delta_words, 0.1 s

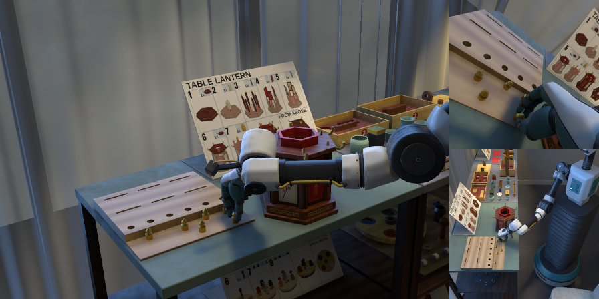R -4 582 1096, 1 100 0, -41 0 91, 8, tips 15 34 124, 24 58 126, 6 56 126, -10 40 66, -22 40 59. Base. Camera 611, -2 36 93, 100 5 0

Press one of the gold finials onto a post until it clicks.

R down 1 close 8t500504499i500500500m500499499r500500500l500500499 B500500500
